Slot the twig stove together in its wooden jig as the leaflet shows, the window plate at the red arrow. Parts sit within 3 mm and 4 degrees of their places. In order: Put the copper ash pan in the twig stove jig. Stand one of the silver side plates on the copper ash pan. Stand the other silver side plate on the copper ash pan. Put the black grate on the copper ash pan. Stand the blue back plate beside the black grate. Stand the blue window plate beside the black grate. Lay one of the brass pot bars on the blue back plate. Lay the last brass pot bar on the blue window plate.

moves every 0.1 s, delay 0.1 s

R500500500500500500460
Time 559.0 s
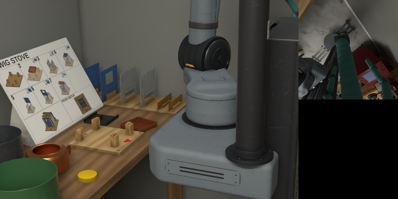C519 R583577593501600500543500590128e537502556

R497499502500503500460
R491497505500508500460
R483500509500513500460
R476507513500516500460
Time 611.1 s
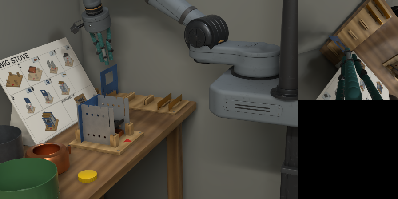C519 R458614716513595528590500456025e493539659

R500514521
R499508510
hold
hold
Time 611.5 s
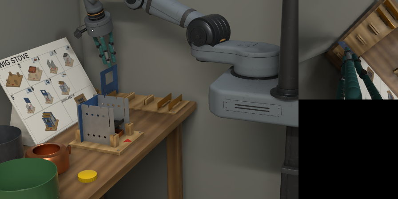C519 R459619727515594530590500456025e493549666

R499500500
R499502500
R499509501
R499517501501499500500
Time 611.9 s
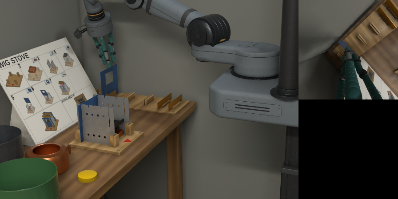C519 R459619727514594531590501456025e493549666

R499520501
R499518500
R500511500
hold
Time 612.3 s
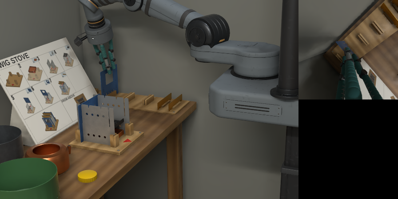C519 R459626727514594532590501457025e492550665

hold
hold
R500500500500500500475
hold
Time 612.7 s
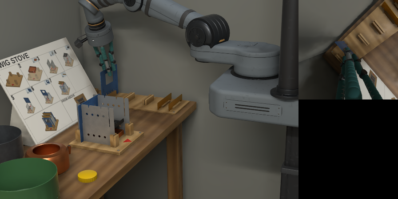C519 R459628727514594532590501457025e492550665

hold
hold
hold
hold
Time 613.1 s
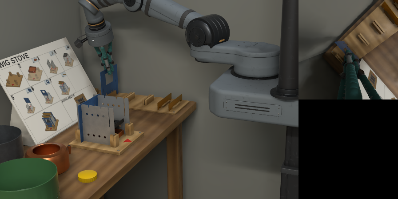C519 R459628727514594532590501457008e492550665

hold
hold
hold
hold
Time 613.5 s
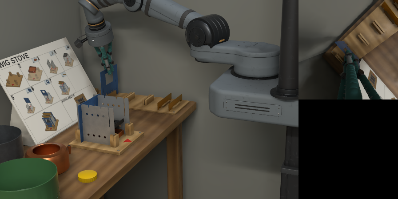C519 R459628727514594532590501457007e492551665

R500488500
R500475499
R501464495
R502461489
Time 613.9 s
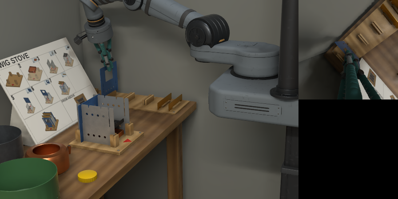C519 R458623727514594532590501457006e492549665

R504460476
R505464463
R507470453
R508476448
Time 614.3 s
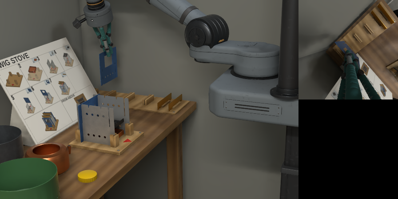C519 R460607718513594532590502457006e495535657

R508481446499501499500
R508485446
R509488445
R509489444
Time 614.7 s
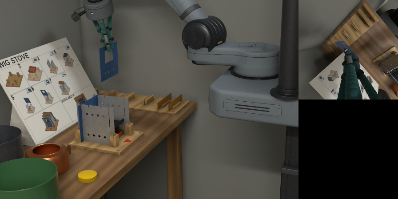C519 R462598699513594532590502457006e501519639

R508490444
R508491445
R508491445
R508491444
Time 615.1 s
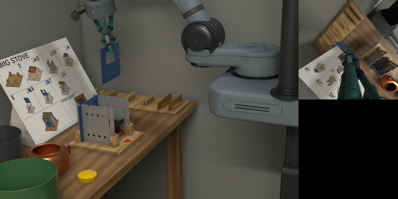C519 R466593672513594532590502457006e507511623

R508491444
R509492444
R508493444e512495467
R508494445
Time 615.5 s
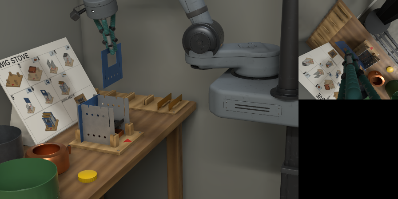C519 R469589648513594532590502457006e514506608

R508497445
R507501448
R506507460
R504511475
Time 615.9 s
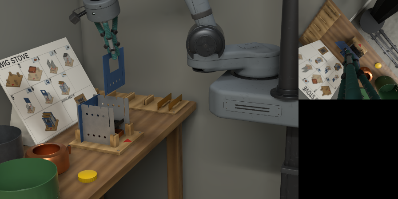C519 R472588627513594532590502457006e519505595

R501509489
hold
hold
hold
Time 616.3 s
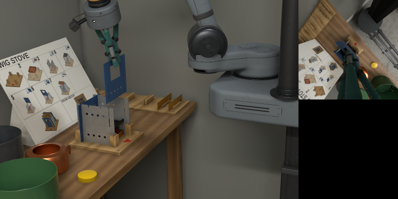C519 R473592618514594531590501457006e519505592

R500505500
R500511500501501501500
R500512500
R500511500
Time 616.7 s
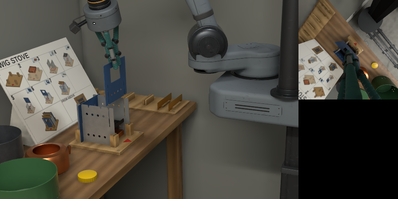C519 R473594618514594532590502456006e518505592

R500514500
R500517500
R500521500
R500523500
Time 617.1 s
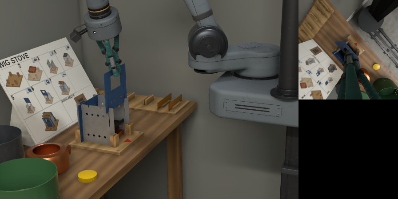C519 R473601618514594532590502456006e516506592

R500522499
R500519499
R500516500
R500515500
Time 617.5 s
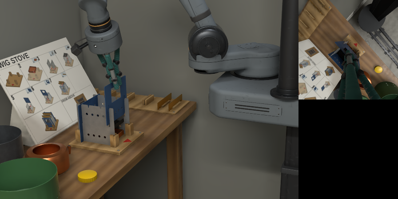C519 R472610618514594532590502456006e511508592

R500518500
R500522500
R500524500
R500523500
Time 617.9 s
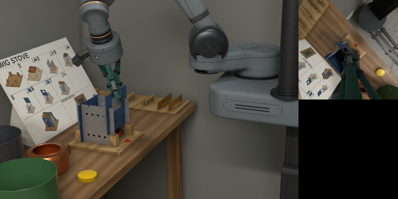C519 R472619618513594532590502456006e507510592

R500517499
R500511499
R501505500
R501502500
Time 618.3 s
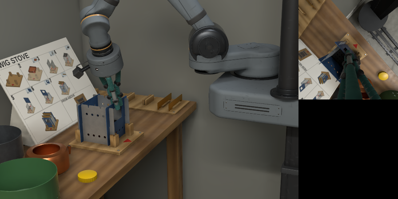C519 R472627618513594532590502456006e501513592

hold
hold
R500500500500500500515
hold
hold
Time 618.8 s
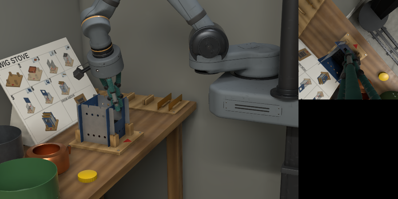C519 R472627618513594532590502456007e501513592

hold
hold
hold
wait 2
R500488499
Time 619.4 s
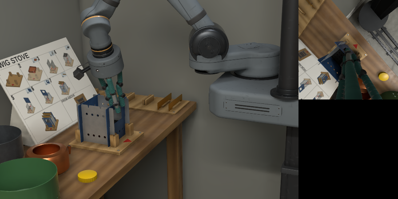C519 R472627618513594532590502456021e501513592

R500476500
R503469505499500500500
R507470513497500500500
R512480528496500501500
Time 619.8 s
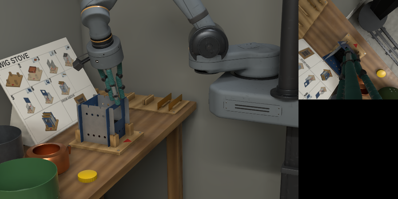C519 R473619618513594531590502456021e507510592

R519493541495500502500
R522503547494500502500
R522508548495500502500
R522511547495500502500
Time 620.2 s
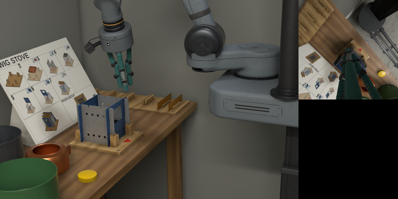C519 R480614634510597524590502457021e517506603

R522513546495500502500
R522514546496500502500
R521515546496500502500
R521515545496500502500
